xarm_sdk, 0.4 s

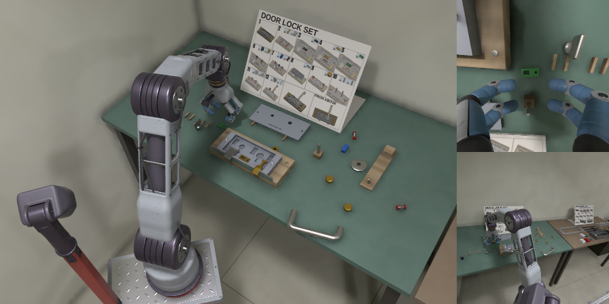R 791 -245 41, 0 0 -100, 66 75 0, 46, tips 18 -31 131, 18 31 131, -18 31 131, -18 -31 131. Base. Camera -295 -185 1143, 64 -3 -77, -17 -98 -10
arm.set_servo_cartesian([790.6, -244.8, 40.7, -179.9, -0.1, 138.8])
arm.set_gripper_position(309)
arm.move_thumb(18.4, -30.9, 130.8)
arm.move_index(18.4, 31.0, 130.7)
arm.move_middle(-18.4, 30.6, 130.5)
arm.move_ring(-18.4, -31.2, 130.7)
base.move(0.0, 0.0, 0.0)

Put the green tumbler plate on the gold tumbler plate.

arm.set_servo_cartesian([787.0, -248.4, 5.5, -179.9, -0.1, 138.6])
arm.set_gripper_position(308)
arm.move_thumb(18.4, -30.4, 130.8)
arm.move_index(18.4, 31.1, 130.7)
arm.move_middle(-18.4, 30.2, 130.5)
arm.move_ring(-18.4, -31.4, 130.8)
base.move(-0.2, 0.0, 0.0)
